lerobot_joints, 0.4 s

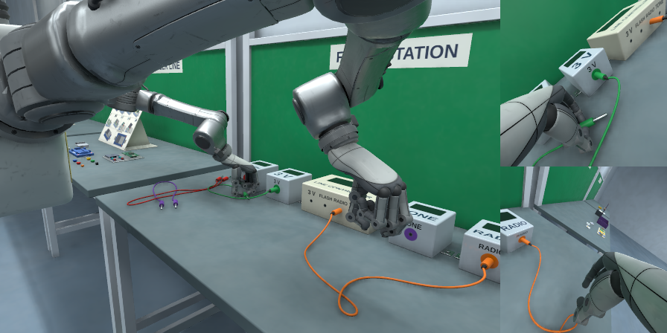R joints 92 89 -103 115 -109 93 -42, 478 -473 133, 5 0 -100, -4 -100 0, 9, tips 17 33 122, 18 69 124, 6 47 80, -11 43 71. L joints 72 47 -81 90 -126 48 -124, 668 85 2, -1 -5 -100, -96 29 -1, 0, tips 18 -39 122, 19 -64 123, 7 -47 79, -11 -44 70. Torso joints 669. Base. Camera -13 -731 376, 63 73 -25, 76 -65 0
{"right_j1.pos": 92.3, "right_j2.pos": 89.2, "right_j3.pos": -103.0, "right_j4.pos": 114.8, "right_j5.pos": -109.1, "right_j6.pos": 93.0, "right_j7.pos": -42.4, "right_grip.pos": 9, "right_thumb_x.pos": 16.7, "right_thumb_y.pos": 32.5, "right_thumb_z.pos": 122.2, "right_index_x.pos": 18.4, "right_index_y.pos": 68.8, "right_index_z.pos": 123.7, "right_middle_x.pos": 6.3, "right_middle_y.pos": 46.6, "right_middle_z.pos": 79.6, "right_ring_x.pos": -10.9, "right_ring_y.pos": 43.2, "right_ring_z.pos": 70.9, "left_j1.pos": 72.1, "left_j2.pos": 46.9, "left_j3.pos": -80.5, "left_j4.pos": 89.9, "left_j5.pos": -126.1, "left_j6.pos": 48.1, "left_j7.pos": -123.7, "left_grip.pos": 0, "left_thumb_x.pos": 17.8, "left_thumb_y.pos": -39.1, "left_thumb_z.pos": 121.9, "left_index_x.pos": 19.0, "left_index_y.pos": -63.5, "left_index_z.pos": 122.7, "left_middle_x.pos": 7.0, "left_middle_y.pos": -47.3, "left_middle_z.pos": 79.3, "left_ring_x.pos": -10.7, "left_ring_y.pos": -44.0, "left_ring_z.pos": 70.4, "t1.pos": 669.4, "forward.pos": 0.0, "left.pos": 0.0, "turn_left.pos": 0.0}

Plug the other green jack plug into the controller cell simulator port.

{"right_j1.pos": 92.3, "right_j2.pos": 89.3, "right_j3.pos": -103.0, "right_j4.pos": 114.9, "right_j5.pos": -109.1, "right_j6.pos": 93.0, "right_j7.pos": -42.4, "right_grip.pos": 9, "right_thumb_x.pos": 17.0, "right_thumb_y.pos": 33.3, "right_thumb_z.pos": 121.6, "right_index_x.pos": 17.8, "right_index_y.pos": 68.3, "right_index_z.pos": 123.0, "right_middle_x.pos": 6.2, "right_middle_y.pos": 46.7, "right_middle_z.pos": 79.8, "right_ring_x.pos": -10.9, "right_ring_y.pos": 43.5, "right_ring_z.pos": 70.1, "left_j1.pos": 73.2, "left_j2.pos": 47.3, "left_j3.pos": -80.4, "left_j4.pos": 90.1, "left_j5.pos": -123.9, "left_j6.pos": 49.0, "left_j7.pos": -124.7, "left_grip.pos": 0, "left_thumb_x.pos": 22.7, "left_thumb_y.pos": -75.2, "left_thumb_z.pos": 101.3, "left_index_x.pos": 27.2, "left_index_y.pos": -29.9, "left_index_z.pos": 97.3, "left_middle_x.pos": 7.0, "left_middle_y.pos": -47.4, "left_middle_z.pos": 73.7, "left_ring_x.pos": -10.7, "left_ring_y.pos": -44.0, "left_ring_z.pos": 66.2, "t1.pos": 669.4, "forward.pos": 0.1, "left.pos": 0.0, "turn_left.pos": 0.0}
